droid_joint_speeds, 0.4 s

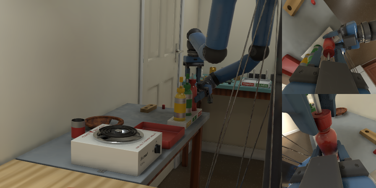R joints 15 -3 66 68 -88 -118, 375 -81 90, 10 93 -35, 99 -11 1, 50. L joints -45 11 95 0 -106 5, 374 -82 185, -1 0 -100, -65 -76 0, 46. Torso joints 845. Base. Camera -582 1660 521, 58 -79 -21, -80 -60 2

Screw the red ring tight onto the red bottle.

[0.00, 0.00, 0.00, 0.00, 0.00, 0.00, 0.57, 0.00, 0.00, -0.01, 0.00, 0.01, -0.12, 0.75, 0.000, 0.000, 0.000, 0.000]
